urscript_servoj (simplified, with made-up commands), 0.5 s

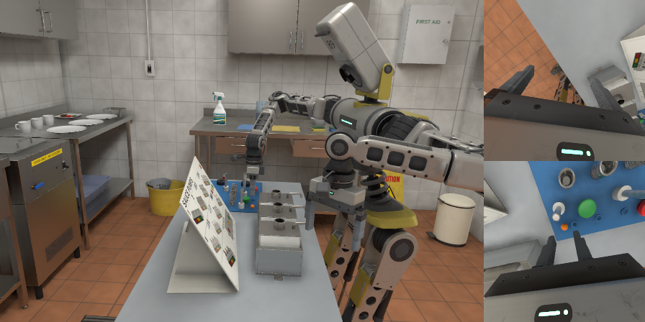R joints 96 61 -123 117 -101 64 72, 360 -267 84, 0 0 -100, -24 -97 0, 34. L joints 124 93 -119 126 -88 95 66, 310 380 233, 1 0 -100, 55 -84 0, 110. Torso joints 466. Base. Camera 629 1033 607, -16 -94 -29, -99 16 2
right: servoj([1.6706, 1.0662, -2.1542, 2.0502, -1.7688, 1.1124, 1.2622])
right: rq_move(176)
left: servoj([2.1721, 1.6205, -2.0712, 2.1926, -1.5393, 1.6628, 1.1599])
left: rq_move(0)
set_torso([0.466])
set_base([0.000, 0.000, 0.0000])

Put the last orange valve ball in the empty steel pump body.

right: servoj([1.4999, 0.9904, -2.1694, 1.9354, -1.8825, 0.9799, 1.2982])
left: servoj([2.1635, 1.6206, -2.0643, 2.1922, -1.5389, 1.6620, 1.1593])
set_base([0.000, 0.000, -0.0001])
